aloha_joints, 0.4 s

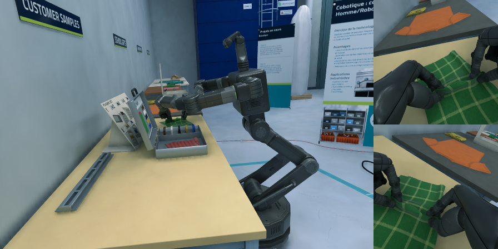R joints 89 47 -97 134 40 -115 156, 440 -227 835, 37 7 -93, 37 -93 8, 0, tips 15 35 124, 26 47 125, 8 51 125, -10 41 57, -22 41 51. L joints 87 -3 -83 50 111 -55 -21, 534 -188 835, -32 -21 -92, -37 92 -8, 0, tips 17 -37 125, 24 -51 126, 7 -52 124, -10 -40 61, -21 -40 55. Torso joints 202. Base. Camera 394 1469 1245, 2 -96 -26, -100 0 -7
[1.510, -0.059, -1.448, 0.866, 1.942, -0.959, -0.359, 0.00, 0.017, -0.037, 0.125, 0.024, -0.051, 0.126, 0.007, -0.052, 0.124, -0.010, -0.040, 0.061, -0.021, -0.040, 0.055, 1.549, 0.816, -1.692, 2.336, 0.695, -2.002, 2.730, 0.00, 0.015, 0.035, 0.124, 0.026, 0.047, 0.125, 0.008, 0.051, 0.125, -0.010, 0.041, 0.057, -0.022, 0.041, 0.051, 0.202, 0.000, 0.000, 0.000]

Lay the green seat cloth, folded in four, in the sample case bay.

[1.619, -0.090, -1.431, 0.832, 1.957, -1.074, -0.278, 0.00, 0.018, -0.065, 0.112, 0.020, -0.037, 0.120, 0.005, -0.040, 0.119, -0.010, -0.041, 0.057, -0.021, -0.041, 0.052, 1.666, 0.858, -1.579, 2.368, 0.890, -2.007, 2.682, 0.00, 0.017, 0.060, 0.114, 0.019, 0.035, 0.119, 0.005, 0.041, 0.119, -0.011, 0.044, 0.055, -0.022, 0.041, 0.051, 0.202, 0.000, 0.000, 0.000]
